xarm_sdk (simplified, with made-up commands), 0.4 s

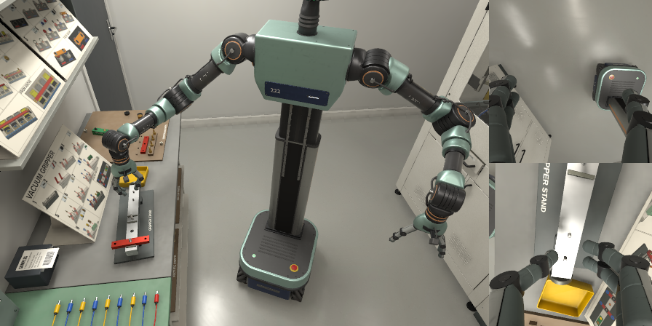R 463 -553 117, 1 -2 -100, 71 -70 2, 30, tips 0 -24 145, 12 23 147, -12 23 147. L 378 502 139, 0 0 -100, 0 -100 0, 126, tips 0 75 145, 12 -74 147, -12 -74 147. Base. Camera 1154 159 1046, -71 -24 -66, -33 94 1
right.set_servo_cartesian([463.1, -553.1, 117.1, 178.7, 0.1, 45.3])
right.set_gripper_position(201)
right.move_thumb(0.0, -23.9, 145.4)
right.move_index(11.5, 23.1, 147.0)
right.move_middle(-11.5, 23.0, 146.9)
left.set_servo_cartesian([378.4, 501.6, 138.5, 180.0, 0.2, 0.0])
left.set_gripper_position(850)
left.move_thumb(0.0, 75.1, 145.4)
left.move_index(11.5, -74.1, 146.5)
left.move_middle(-11.5, -74.1, 146.5)
base.move(0.0, 0.0, 0.0)

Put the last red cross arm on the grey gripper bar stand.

right.set_servo_cartesian([463.3, -552.6, 117.0, 178.7, 0.1, 45.3])
right.set_gripper_position(203)
right.move_thumb(0.0, -24.6, 145.6)
right.move_index(11.5, 22.9, 147.0)
right.move_middle(-11.5, 22.9, 147.0)
left.set_servo_cartesian([377.8, 501.6, 138.7, 180.0, 0.1, 0.0])
base.move(-76.9, -35.6, -12.7)
